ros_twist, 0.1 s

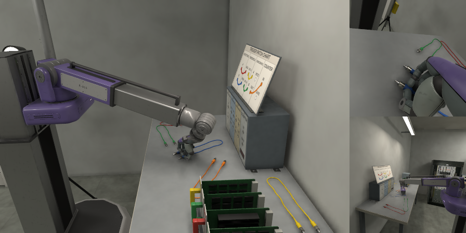R 639 -221 -5, -8 -5 -100, -53 85 0, 0, tips 18 38 104, 19 56 102, 7 32 74, -8 28 67, -17 30 58. Base. Camera 628 -1193 589, -2 93 -37, 100 0 -5

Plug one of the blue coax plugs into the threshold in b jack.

twist: {linear: {x: 0.000, y: 0.000, z: 0.000}, angular: {x: 0.00, y: 0.00, z: 0.00}}
gripper: {position: 0.000}
thumb: {thumb_x: 0.000, thumb_y: 0.000, thumb_z: 0.000}
index: {index_x: 0.000, index_y: 0.000, index_z: 0.000}
middle: {middle_x: 0.000, middle_y: 0.000, middle_z: 0.000}
ring: {ring_x: 0.000, ring_y: 0.000, ring_z: 0.000}
little: {little_x: 0.000, little_y: 0.000, little_z: 0.000}
cmd_vel: {linear: {x: 0.000, y: 0.000}, angular: {z: 0.00}}
